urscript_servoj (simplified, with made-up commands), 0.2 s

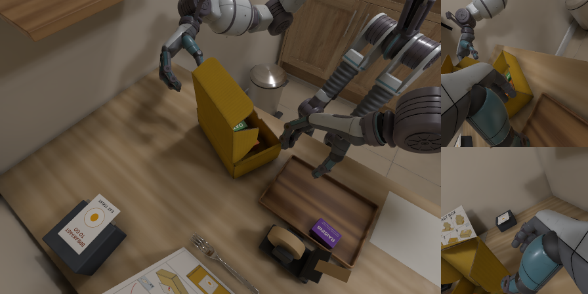R joints 33 22 -3 107 64 -60 32, 710 -138 935, 4 87 -49, 100 -4 0, 62, tips 22 18 154, 30 100 155, 6 100 155. L joints 92 72 -95 124 78 -32 -47, 570 219 886, 41 2 -91, -2 100 1, 81, tips 21 -8 153, 30 -109 155, 6 -109 155. Torso joints 488. Base. Camera 901 369 1381, -28 -48 -84, -86 50 0
right: servoj([0.5738, 0.3838, -0.0446, 1.8657, 1.1229, -1.0552, 0.5600])
right: rq_move(123)
right: set_thumb([0.022, 0.018, 0.154])
right: set_index([0.030, 0.100, 0.155])
right: set_middle([0.006, 0.100, 0.155])
left: servoj([1.6127, 1.2586, -1.6602, 2.1638, 1.3646, -0.5506, -0.8191])
left: rq_move(82)
left: set_thumb([0.021, -0.008, 0.153])
left: set_index([0.030, -0.109, 0.155])
left: set_middle([0.006, -0.109, 0.155])
set_torso([0.488])
set_base([0.000, 0.000, 0.0000])

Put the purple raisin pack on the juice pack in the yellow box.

right: servoj([0.5738, 0.3842, -0.0445, 1.8677, 1.1224, -1.0559, 0.5611])
right: rq_move(122)
right: set_thumb([0.022, 0.017, 0.154])
right: set_middle([0.006, 0.099, 0.154])
left: servoj([1.6072, 1.2986, -1.6654, 2.0878, 1.5072, -0.5471, -0.9395])
left: rq_move(81)
set_base([0.000, 0.000, -0.0002])
